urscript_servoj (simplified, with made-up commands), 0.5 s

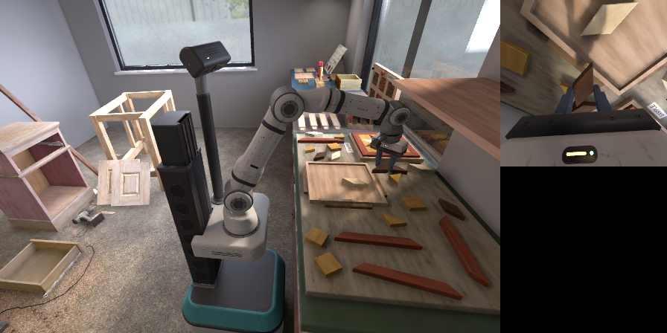R joints -11 22 82 5 69 -37, 624 126 99, 10 9 -99, -73 68 -1, 37. Torso joints 248. Base. Camera 247 -730 630, -15 83 -54, 99 14 -5
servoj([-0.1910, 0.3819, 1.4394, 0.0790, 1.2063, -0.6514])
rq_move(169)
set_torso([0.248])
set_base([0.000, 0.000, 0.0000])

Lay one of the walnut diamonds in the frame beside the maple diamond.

servoj([-0.2262, 0.1424, 1.7906, 0.0757, 1.0997, -0.6103])
rq_move(192)
set_base([0.000, 0.000, -0.0002])
